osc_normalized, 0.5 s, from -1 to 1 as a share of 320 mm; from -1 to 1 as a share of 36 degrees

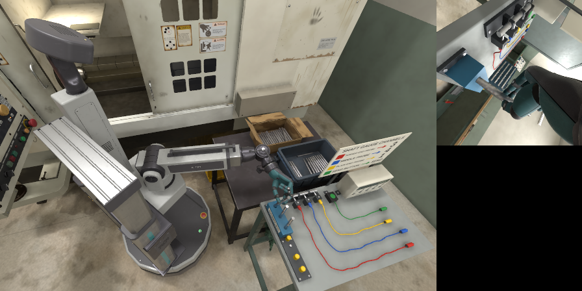R 259 -570 205, -87 -44 -19, 47 -88 -11, 8, tips 14 34 122, 23 57 122, 6 58 123, -8 28 64, -17 31 57. Base. Camera -235 -573 1020, 53 38 -76, 62 -79 3

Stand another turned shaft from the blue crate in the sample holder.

[0.002, 0.003, 0.000, -0.030, 0.018, 0.001, 1.00, 0.003, 0.001, -0.001, 0.000, 0.000, 0.000, -0.001, -0.001, -0.004, 0.000, 0.000, 0.000, 0.000, 0.000, 0.000, 0.000, 0.000, 0.000]
